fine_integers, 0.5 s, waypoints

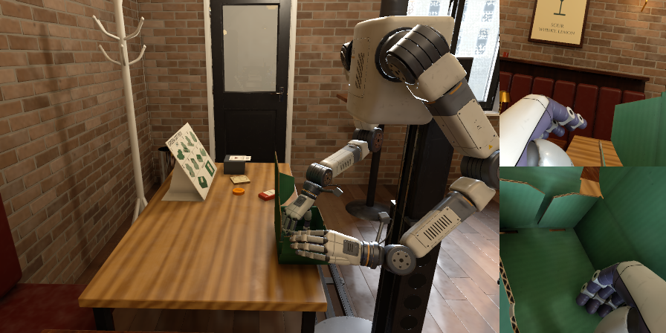R 272 -6 817, -1 0 -100, 79 61 -1, 41, tips 15 18 124, 21 75 124, 4 74 124, -13 77 122, -27 80 109. L 283 231 939, 73 -57 -38, -66 -45 -61, 66, tips 14 -14 127, 21 -92 128, 4 -99 126, -13 -99 122, -27 -98 106. Base. Camera 418 993 1413, 2 -94 -33, -100 -2 0
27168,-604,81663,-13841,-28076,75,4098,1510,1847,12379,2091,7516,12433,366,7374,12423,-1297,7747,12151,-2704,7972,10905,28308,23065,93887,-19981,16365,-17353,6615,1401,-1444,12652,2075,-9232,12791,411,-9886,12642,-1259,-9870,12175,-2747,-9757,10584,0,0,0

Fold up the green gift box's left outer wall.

26632,-1170,80076,-13747,-27988,758,4400,1520,1767,12400,2096,7670,12550,380,7591,12491,-1292,7678,12154,-2714,7943,10904,29762,18656,91752,-18640,17574,-17300,7748,1563,477,12275,2074,-8961,12538,413,-8832,12541,-1257,-9019,12174,-2730,-9177,10819,2,10,0
